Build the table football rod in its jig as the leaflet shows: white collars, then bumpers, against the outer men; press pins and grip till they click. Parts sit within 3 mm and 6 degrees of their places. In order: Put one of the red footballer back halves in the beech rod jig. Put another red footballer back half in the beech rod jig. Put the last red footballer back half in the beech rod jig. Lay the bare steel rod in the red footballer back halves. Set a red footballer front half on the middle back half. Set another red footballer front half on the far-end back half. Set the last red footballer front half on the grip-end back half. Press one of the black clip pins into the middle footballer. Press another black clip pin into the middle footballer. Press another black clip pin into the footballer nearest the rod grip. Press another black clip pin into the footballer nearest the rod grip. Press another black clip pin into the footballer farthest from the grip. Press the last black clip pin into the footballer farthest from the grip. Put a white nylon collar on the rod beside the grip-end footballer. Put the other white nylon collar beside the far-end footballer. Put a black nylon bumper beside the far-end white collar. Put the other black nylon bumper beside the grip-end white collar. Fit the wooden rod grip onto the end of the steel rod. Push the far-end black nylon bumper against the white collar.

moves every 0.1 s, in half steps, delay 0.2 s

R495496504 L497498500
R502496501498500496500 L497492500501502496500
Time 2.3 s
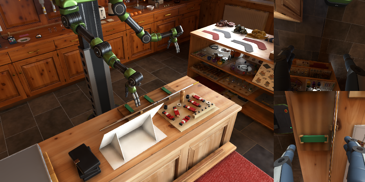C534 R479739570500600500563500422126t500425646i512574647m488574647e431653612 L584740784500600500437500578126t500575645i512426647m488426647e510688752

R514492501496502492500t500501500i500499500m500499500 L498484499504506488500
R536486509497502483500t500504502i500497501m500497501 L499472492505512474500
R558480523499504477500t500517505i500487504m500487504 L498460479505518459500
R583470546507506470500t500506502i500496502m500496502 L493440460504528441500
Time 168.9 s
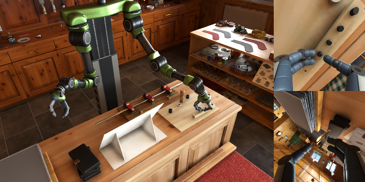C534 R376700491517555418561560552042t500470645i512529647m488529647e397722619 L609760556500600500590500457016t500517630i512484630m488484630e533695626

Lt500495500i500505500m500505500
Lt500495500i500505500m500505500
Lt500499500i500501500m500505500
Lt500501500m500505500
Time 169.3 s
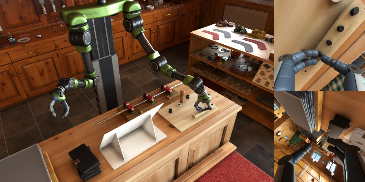C534 R376700491517555418561560552042t500470645i512529647m488529647e397722619 L609760556500600500590500457005t500511630i512489631m488489631e533695626

L499500502t500499499i500501499m500500499
Lt500496498i500503498m500500499
L499498502i500503499
L499494502t500497499
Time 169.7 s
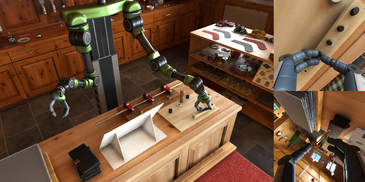C534 R376700491517555418561560552042t500470645i512529647m488529647e397722619 L609760556500600500590500457003t500511630i512489631m488493630e533695626

L499490502
L499486502
L499484502i500504498
L499486502
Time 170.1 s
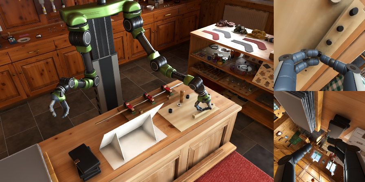C534 R376700491517555418561560552042t500470645i512529647m488529647e397722619 L609760556500600500590500457002t500509629i512488632m488493630e533695626

L499488502
hold
hold
hold
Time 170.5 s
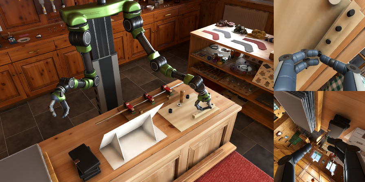C534 R376700491517555418561560552042t500470645i512529647m488529647e397722619 L609758556500600500590500457002t500509629i512489632m488493630e533695626

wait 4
L499502502
L499506502t500499500i500503498
L499506502t500499500i500501499
Lt500501500i500499500m500499500
Lt500503500i500497501m500497500
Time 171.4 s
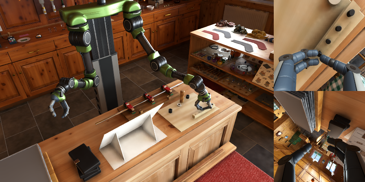C534 R376700491517555418561560552042t500470645i512529647m488529647e397722619 L609758556500600500590500457001t500509629i512489631m488493630e533695626

Lt500506500i500494500m500494500
Lt500509500i500493500m500491501
Lm500492501
hold
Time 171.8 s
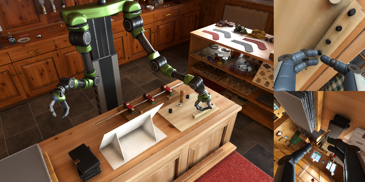C534 R376700491517555418561560552042t500470645i512529647m488529647e397722619 L609758556500600500590500457006t500512629i512487631m488490630e533695626

hold
Li500500499
hold
hold
L498496503
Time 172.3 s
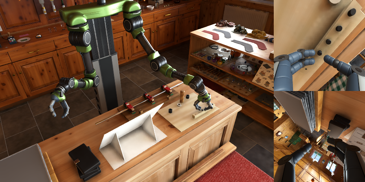C534 R376700491517555418561560552042t500470645i512529647m488529647e397722619 L609758556500600500590500457020t500519629i512482630m488482631e533695626

L498494503
L499492502
L499492502
hold
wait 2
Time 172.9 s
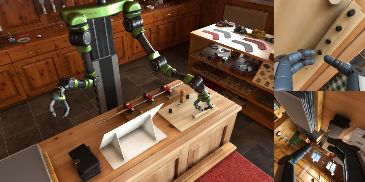C534 R376700491517555418561560552042t500470645i512529647m488529647e397722619 L609758556500600500590500457020t500519629i512482630m488482631e533695626

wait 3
L499504502
L499508502
L499512502
L499510502
L499508502
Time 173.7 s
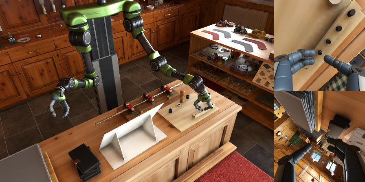C534 R376700491517555418561560552042t500470645i512529647m488529647e397722619 L609758556500600500590500457020t500519629i512482630m488482631e533695626

L499506502t500496500i500504500m500504500
Lt500495500i500505500m500505500
Lt500495500m500505500
Lt500495500i500505500m500505500
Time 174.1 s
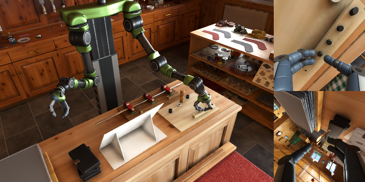C534 R376700491517555418561560552042t500470645i512529647m488529647e397722619 L609760556500600500590500457018t500518629i512483630m488483631e533695625

Lt500495500i500505500m500505500
Lt500495500i500505500m500505500
Lt500497500i500500501m500505500
Lt500501500m500505500
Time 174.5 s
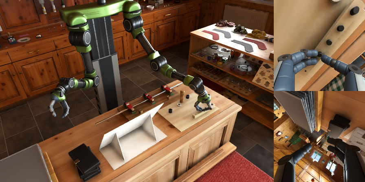C534 R376700491517555418561560552042t500470645i512529647m488529647e397722619 L609760556500600500590500457006t500512629i512489630m488489631e533695625

Lt500498498i500503498m500501499
hold
L499498502t500497499m500499499
L499494502
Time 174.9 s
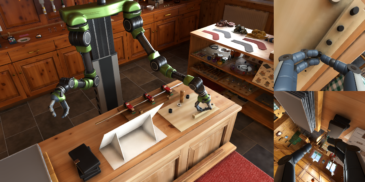C534 R376700491517555418561560552042t500470645i512529647m488529647e397722619 L609760556500600500590500457002t500511630i512489631m488494631e533695625

L499488502
L499486502
L499484502i500503499
L499486502
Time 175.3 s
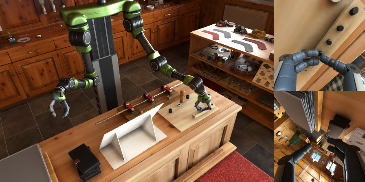C534 R376700491517555418561560552042t500470645i512529647m488529647e397722619 L609760556500600500590500457000t500509629i512490631m488493630e533695625

L499488502
hold
hold
hold
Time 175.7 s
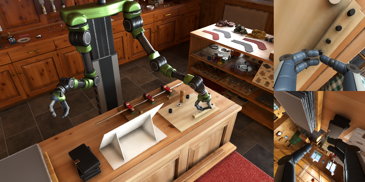C534 R376700491517555418561560552042t500470645i512529647m488529647e397722619 L609758556500600500590500457000t500509629i512490631m488493630e533695626

hold
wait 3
L498502503
L498506503i500502499
Lt500499500i500501500
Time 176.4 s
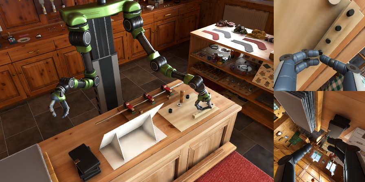C534 R376700491517555418561560552042t500470645i512529647m488529647e397722619 L609757556500600500590500457000t500509629i512490631m488493630e533695626

L499504502t500501500i500499500m500499500
Lt500503500i500498500m500497500
Lt500504500i500496500m500496500
Lt500509500i500492500m500490500
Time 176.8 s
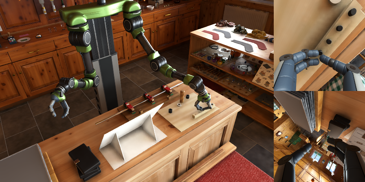C534 R376700491517555418561560552042t500470645i512529647m488529647e397722619 L608758556500600500590500457001t500509629i512490631m488493630e533695626

Lm500491501
hold
hold
hold
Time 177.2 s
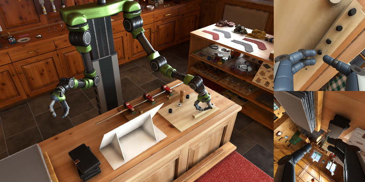C534 R376700491517555418561560552042t500470645i512529647m488529647e397722619 L609759556500600500590500457017t500518629i512483631m488484630e533695626

hold
L499496502
L499494502
L499492502
L499492502
hold
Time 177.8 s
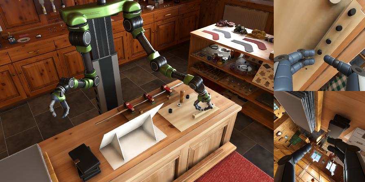C534 R376700491517555418561560552042t500470645i512529647m488529647e397722619 L609758556500600500590500457020t500519629i512482631m488482631e533695626

hold
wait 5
L499506504
L500512507
L500518507
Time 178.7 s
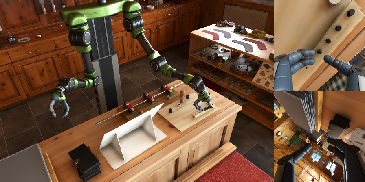C534 R376700491517555418561560552042t500470645i512529647m488529647e397722619 L609758556500600500590500457020t500519629i512482631m488482631e533695626

L499516504
L498514503
L499510502
hold
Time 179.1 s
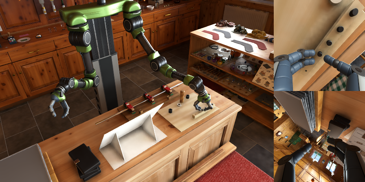C534 R376700491517555418561560552042t500470645i512529647m488529647e397722619 L609760556500600500590500457020t500519629i512482631m488482631e533695626

hold
Lm500499501
hold
hold
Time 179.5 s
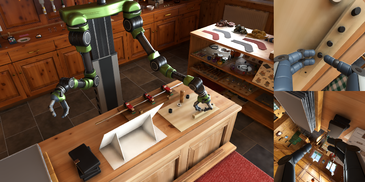C534 R376700491517555418561560552042t500470645i512529647m488529647e397722619 L609761556500600500590500457020t500519629i512482631m488483630e533695626

L498498503
L498494503
L498492503
L499492502t500496500i500504500m500503501
Lt500495500i500505500m500505500
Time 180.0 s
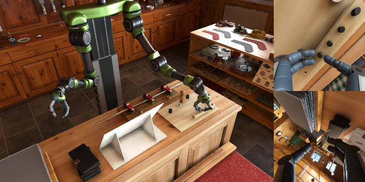C534 R376700491517555418561560552042t500470645i512529647m488529647e397722619 L609761556500600500590500457020t500519629i512482631m488482630e533695626

Lt500495500i500505500m500505500
Lt500495500i500505500m500506500
Lt500495500i500505500m500505500
Lt500495500i500505500m500505500
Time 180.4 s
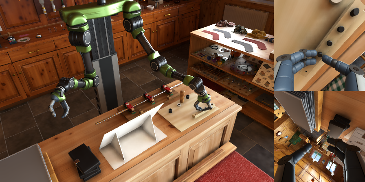C534 R376700491517555418561560552042t500470645i512529647m488529647e397722619 L609760556500600500590500457011t500514629i512486631m488486631e533695626

Lt500501500i500505500m500506500
Lt500501500i500501500m500505500
Lt500497498i500502498m500501499
hold
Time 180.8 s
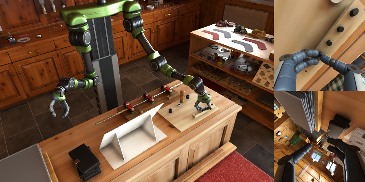C534 R376700491517555418561560552042t500470645i512529647m488529647e397722619 L609760556500600500590500457003t500512630i512490632m488493631e533695626

L499498502
L499494502t500497499
L498490503i500503499
L498486503
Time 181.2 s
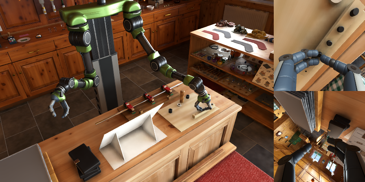C534 R376700491517555418561560552042t500470645i512529647m488529647e397722619 L609760556500600500590500457002t500510629i512489631m488493630e533695626

L498484503t500499500i500503499
L499484502
hold
L499492502
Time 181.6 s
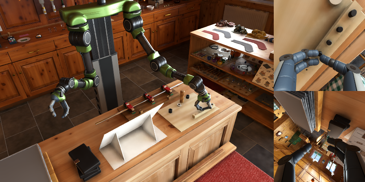C534 R376700491517555418561560552042t500470645i512529647m488529647e397722619 L609758556500600500590500457001t500509629i512490631m488493630e533695626

hold
Lt500498499
hold
hold
hold
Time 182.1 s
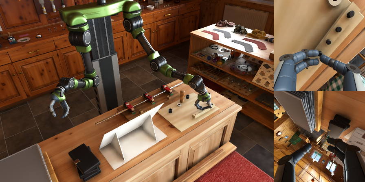C534 R376700491517555418561560552042t500470645i512529647m488529647e397722619 L609757556500600500590500457001t500509629i512490631m488493630e533695626

hold
L499490502
L499484502
L499472502
L498464503497498500500
L492454511495496496500
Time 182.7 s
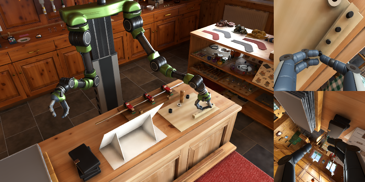C534 R376700491517555418561560552042t500470645i512529647m488529647e397722619 L609756556500600500590500457001t500509629i512490631m488493630e533695626

L482446524492492491500
L467430545485488486500
L450416565479482482500
L433406584477478481500
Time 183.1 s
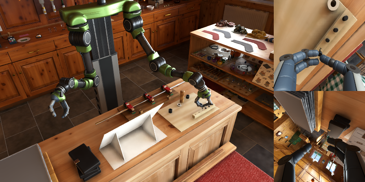C534 R376700491517555418561560552042t500470645i512529647m488529647e397722619 L608750557502600498591497459001t500509629i512490631m488493630e531698628

L419406599477472483500
L408416611483468490500
L402432619485466496500
L398450624489462502500
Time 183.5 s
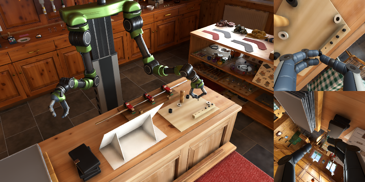C534 R376700491517555418561560552042t500470645i512529647m488529647e397722619 L599736569513598487594484470001t500509629i512490631m488493630e518711641

L396466627492460507500
L395478629494456511500
L395490629496454512500
L396510627500452517500
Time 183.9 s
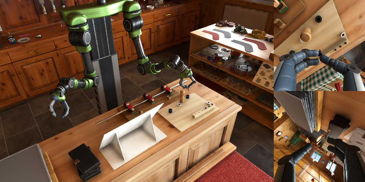C534 R376700491517555418561560552042t500470645i512529647m488529647e397722619 L583727587518597482598481491001t500509629i512490631m488493630e505719654

L400530622505452521500
L408550611512454524500
L419566599518458526500
L431568583519464524500
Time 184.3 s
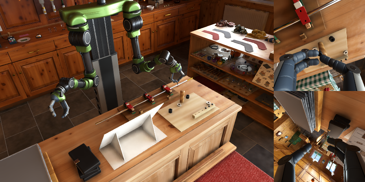C534 R376700491517555418561560552042t500470645i512529647m488529647e397722619 L567727608514598485598488516001t500509629i512490631m488493630e493722667

L444562568517472520500
L460548547515480514500
L475536531508488509500
L486524519506492505500
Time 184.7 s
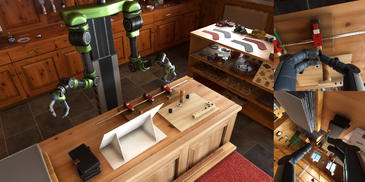C534 R376700491517555418561560552042t500470645i512529647m488529647e397722619 L554737622504600495593498536001t500509629i512490631m488493630e486723675

L492514511
L495508506
hold
hold
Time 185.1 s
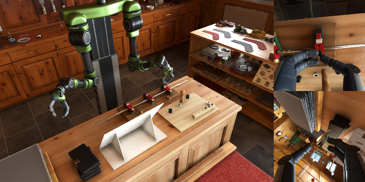C534 R376700491517555418561560552042t500470645i512529647m488529647e397722619 L551742626500600500591500541001t500509629i512490631m488493630e483722677

hold
hold
Lt500499500i500503498
hold
hold
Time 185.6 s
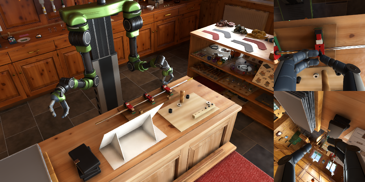C534 R376700491517555418561560552042t500470645i512529647m488529647e397722619 L551743626500600500591500542001t500509629i512490631m488493630e483722678

L499512502505500504500
L498524503507500508500
L498526503507500508500
L499522502
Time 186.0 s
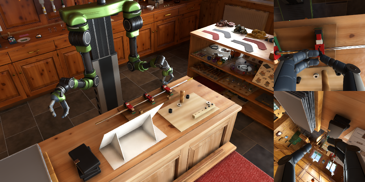C534 R376700491517555418561560552042t500470645i512529647m488529647e397722619 L551743626499600501591500542001t500510630i512490630m488493630e483722677

hold
hold
hold
hold
